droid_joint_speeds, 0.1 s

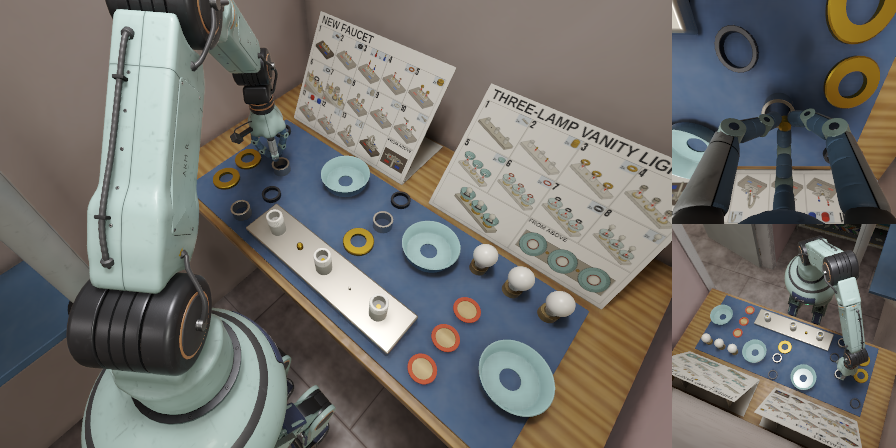R joints -38 42 93 -7 40 -17, 412 343 75, 0 0 -100, 49 87 0, 10, tips 0 -12 146, 12 7 146, -11 7 146. Torso joints 291. Base. Camera 41 -279 743, 39 42 -82, 69 -72 -4

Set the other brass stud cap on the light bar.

[0.26, -0.42, 0.75, -0.02, -0.35, -0.22, 1.00, 0.000, 0.000, 0.000, 0.000, 0.000, 0.000, 0.000, 0.000, 0.000, 0.000, 0.000, 0.000, 0.00]
